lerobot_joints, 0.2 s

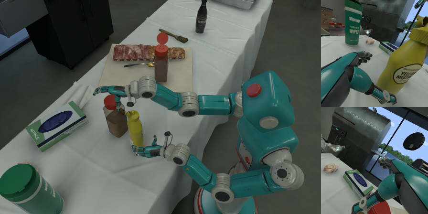R joints 97 13 -10 51 0 -67 37, 579 -230 292, 63 8 -77, 67 -56 49, 63, tips 10 -19 75, 14 80 75, 3 81 76, -8 82 73, -19 78 60. L joints 56 -10 -35 85 11 -54 86, 470 -134 138, 24 -90 -37, -97 -25 0, 63, tips 10 16 77, 14 -77 77, 3 -78 78, -8 -78 76, -19 -76 62. Torso joints 212. Camera 537 344 949, -17 -60 -78, -97 26 1
{"right_j1.pos": 96.6, "right_j2.pos": 13.2, "right_j3.pos": -10.5, "right_j4.pos": 51.1, "right_j5.pos": -0.1, "right_j6.pos": -66.9, "right_j7.pos": 37.4, "right_grip.pos": 100, "right_thumb_x.pos": 9.8, "right_thumb_y.pos": -19.0, "right_thumb_z.pos": 75.2, "right_index_x.pos": 13.7, "right_index_y.pos": 80.4, "right_index_z.pos": 75.0, "right_middle_x.pos": 2.5, "right_middle_y.pos": 81.4, "right_middle_z.pos": 76.4, "right_ring_x.pos": -7.8, "right_ring_y.pos": 81.5, "right_ring_z.pos": 73.5, "right_little_x.pos": -19.1, "right_little_y.pos": 78.3, "right_little_z.pos": 59.8, "left_j1.pos": 55.5, "left_j2.pos": -9.9, "left_j3.pos": -35.2, "left_j4.pos": 84.5, "left_j5.pos": 11.4, "left_j6.pos": -53.9, "left_j7.pos": 86.2, "left_grip.pos": 100, "left_thumb_x.pos": 9.8, "left_thumb_y.pos": 16.0, "left_thumb_z.pos": 76.9, "left_index_x.pos": 13.9, "left_index_y.pos": -77.3, "left_index_z.pos": 77.3, "left_middle_x.pos": 2.6, "left_middle_y.pos": -77.6, "left_middle_z.pos": 78.5, "left_ring_x.pos": -8.0, "left_ring_y.pos": -78.3, "left_ring_z.pos": 75.8, "left_little_x.pos": -18.6, "left_little_y.pos": -76.3, "left_little_z.pos": 61.9, "t1.pos": 212.5}

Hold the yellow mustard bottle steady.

{"right_j1.pos": 95.3, "right_j2.pos": 13.2, "right_j3.pos": -10.3, "right_j4.pos": 51.2, "right_j5.pos": -0.1, "right_j6.pos": -65.4, "right_j7.pos": 38.1, "right_grip.pos": 100, "right_thumb_x.pos": 9.9, "right_thumb_y.pos": -19.1, "right_thumb_z.pos": 75.2, "right_index_x.pos": 13.6, "right_index_y.pos": 80.5, "right_index_z.pos": 75.5, "right_middle_x.pos": 2.6, "right_middle_y.pos": 81.6, "right_middle_z.pos": 76.4, "right_ring_x.pos": -7.8, "right_ring_y.pos": 81.6, "right_ring_z.pos": 73.4, "right_little_x.pos": -18.9, "right_little_y.pos": 78.7, "right_little_z.pos": 59.4, "left_j1.pos": 56.8, "left_j2.pos": -10.9, "left_j3.pos": -36.5, "left_j4.pos": 80.6, "left_j5.pos": 11.0, "left_j6.pos": -51.3, "left_j7.pos": 87.2, "left_grip.pos": 100, "left_thumb_x.pos": 9.9, "left_thumb_y.pos": 16.3, "left_thumb_z.pos": 76.9, "left_index_x.pos": 13.8, "left_index_y.pos": -77.6, "left_index_z.pos": 77.4, "left_middle_x.pos": 2.6, "left_middle_y.pos": -77.7, "left_middle_z.pos": 78.0, "left_ring_x.pos": -8.1, "left_ring_y.pos": -78.2, "left_ring_z.pos": 75.8, "left_little_x.pos": -18.6, "left_little_y.pos": -76.4, "left_little_z.pos": 61.8, "t1.pos": 212.1}
